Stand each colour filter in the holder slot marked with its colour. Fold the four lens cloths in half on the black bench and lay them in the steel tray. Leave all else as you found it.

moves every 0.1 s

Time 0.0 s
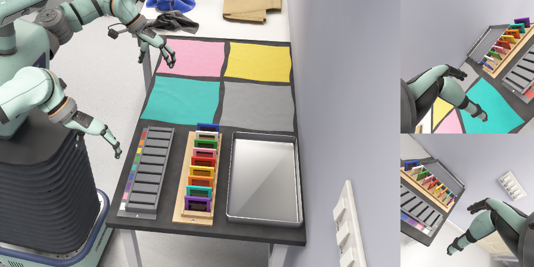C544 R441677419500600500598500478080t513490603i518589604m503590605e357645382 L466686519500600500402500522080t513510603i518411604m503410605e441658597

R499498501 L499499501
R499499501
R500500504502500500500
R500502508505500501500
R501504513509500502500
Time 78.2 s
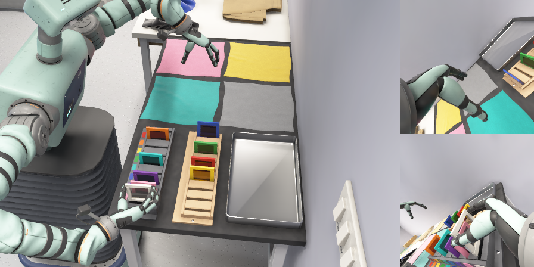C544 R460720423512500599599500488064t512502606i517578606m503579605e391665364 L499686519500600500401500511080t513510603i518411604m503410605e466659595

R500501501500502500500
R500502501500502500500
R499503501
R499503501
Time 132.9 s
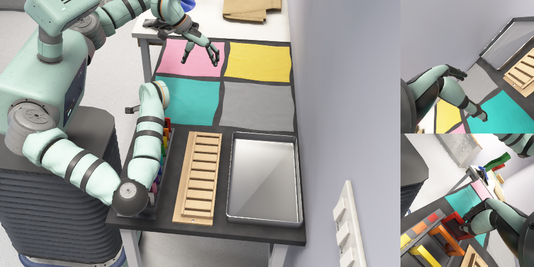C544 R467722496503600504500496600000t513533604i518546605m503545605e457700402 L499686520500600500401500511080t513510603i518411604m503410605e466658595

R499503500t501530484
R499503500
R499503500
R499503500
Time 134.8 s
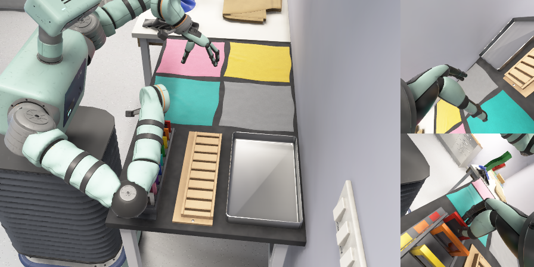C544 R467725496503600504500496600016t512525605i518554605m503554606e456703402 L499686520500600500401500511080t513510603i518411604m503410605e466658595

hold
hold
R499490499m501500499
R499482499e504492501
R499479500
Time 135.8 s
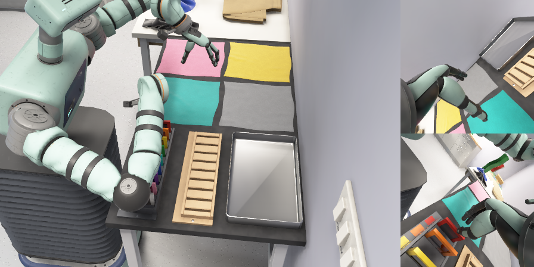C544 R467716496503600504500496600016t513525605i518553605m504554605e459696403 L499686520500600500401500511080t513510603i518411604m503410605e466659595

R501497500t500495500i500506500m500505500 L500499500t500495501i500505501m500506500
R502495500t500489500i500511500m500511500 L501500500t500489501i500511501m500511500
R505492499t500484500i500516500m500515500 L504502499t500492501i500512501m500512500
R508489498t500483500i500517500m500517500 L506504499t500495500i500504500m500505500
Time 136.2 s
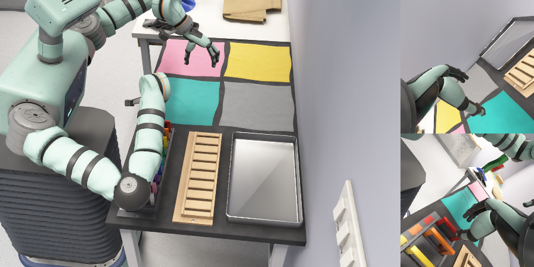C544 R469715495503600504500496600036t512515605i518564605m504564605e459695403 L500687520500600500401500511068t513502605i518421606m503420605e467659595

R512488497500502499500 L509506499t500496500i500503500m500504500
R517489495500506499500 L511507499t500496500m500501500
R520492493500511500500 L512507499t500485500i500509500m500505499
R521497492500515501500 L512507498t500497500i500501500m500501500
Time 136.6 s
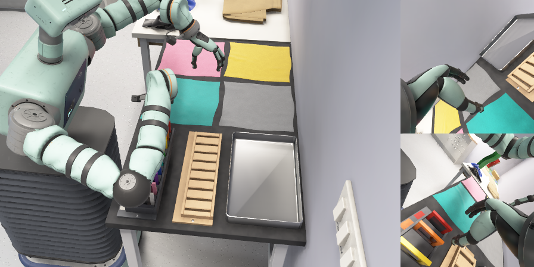C544 R476711493503600504509496600059t512504605i518575605m504575605e459692402 L506690519499600500401499511058t513495605i518426606m504424605e468663594

R521500491500516500500 L512508498t500502500
R521500491500516500500 L512507499
R521500491500517500500 L512507499
R520501492500517500500 L512508499
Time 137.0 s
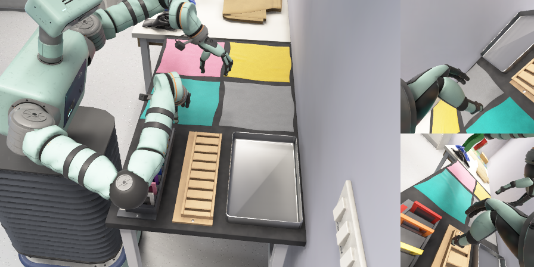C544 R486711490503600503534496594059t512503605i518575605m504575605e458690399 L512694519499600500401499511059t513497605i518425606m504424605e470667592

R520501492500516500500 L512508499
R521500491500516500500e500501500 L512507499
R521500491500517500500e500501501 L512507499
R521500491500517500500 L512508499
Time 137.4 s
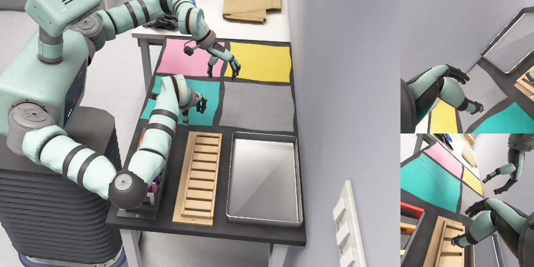C544 R496712486502600502556497582059t512503605i518575605m504575605e458689399 L518699518499600500401499511060t513497605i518425606m504424605e472671591

R521500491500516500500 L512507499
R520501491500516500500 L512508499
R521500492499517500500 L512508499
R521500492499517500500 L512507499
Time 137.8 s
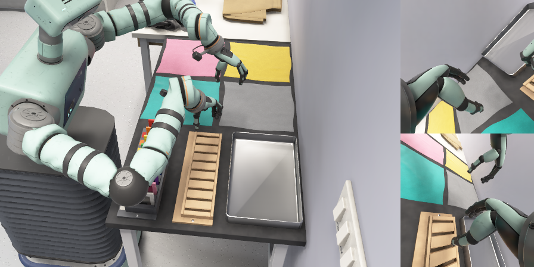C544 R506713482502600501576498565059t512503605i518575605m504575605e459687400 L524703518499600500401499511060t513497605i518425606m504424605e473674589

R521500492500516499500 L512507499
R520501491500516499500 L511508499
R520500491500517500500 L511508499
R521500492500517500500 L512507499
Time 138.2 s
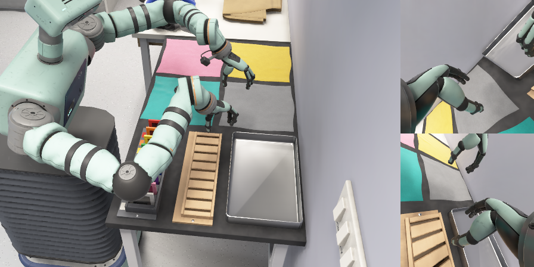C544 R516714478502600501590498544059t512503605i518575605m504575605e460685403 L530707518499600500401499511060t513497605i518425606m504424605e474678587

R521500491500516500500 L512507499
R520500491500516500500 L512507499
R520500491499516500500 L512507498
R521500491499516500500 L512508499
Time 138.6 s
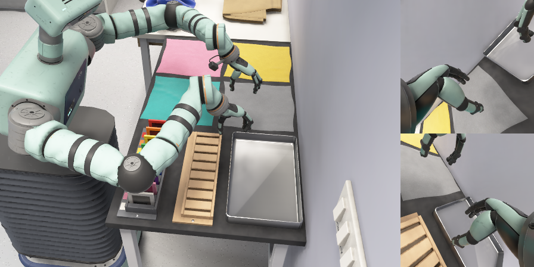C544 R526715474501600500598499520059t512503605i518575605m504575605e462683407 L536711517499600500401499511060t513497605i518425606m504424605e476681584

R521500492500517499500 L512508499
R520501492500516499500 L511507499
R516500493500513500500 L510505499
R512499494500511500500 L507504499
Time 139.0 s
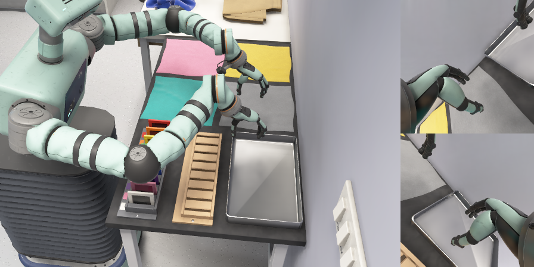C544 R535716471500600500600500497059t512503605i518575605m504575605e465682413 L541715517499600500401499511060t513497605i518425606m504424605e477683581

R508499496500507500500 L504502499
R504499498500504499500 L502500500
hold
R499498500
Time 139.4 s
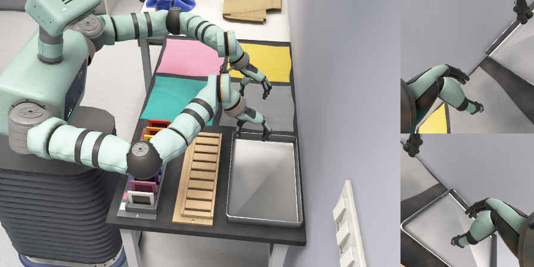C544 R538716470501600500599500489059t512503605i518575605m504575605e465682415 L543716517500600500401500511060t513497605i518425606m504424605e477684580

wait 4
L498497499
L497497499
hold
hold
